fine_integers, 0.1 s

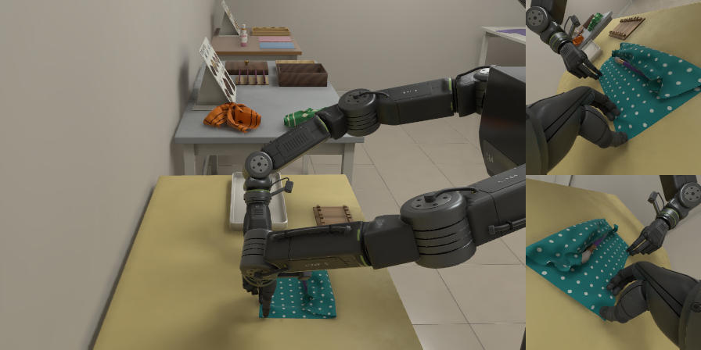R 602 -97 12, 0 0 -100, -1 100 0, 27, tips 12 18 105, 20 57 105, 5 57 105, -8 34 55, -18 33 50. L 603 96 13, 0 0 -100, -1 100 0, 27, tips 12 -17 105, 20 -57 105, 5 -56 105, -8 -34 55, -18 -33 50. Base. Camera 635 969 663, -3 -92 -39, -100 3 1
60222,-9717,1240,148,-31404,50,2660,1235,1788,10476,2023,5726,10506,550,5689,10507,-831,3432,5520,-1819,3305,5025,60346,9611,1256,-165,31400,-27,2732,1244,-1654,10502,1966,-5682,10538,548,-5610,10515,-838,-3407,5532,-1751,-3271,4991,0,0,0

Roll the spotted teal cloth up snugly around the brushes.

60191,-9235,949,149,-31381,-27,1701,1234,2388,10476,2023,5327,10506,550,5192,10507,-832,3435,5534,-1805,3305,5028,60361,9084,964,-163,31410,-118,1601,1245,-2403,10451,1965,-5179,10536,548,-5108,10514,-842,-3413,5482,-1724,-3264,4998,0,6,-2
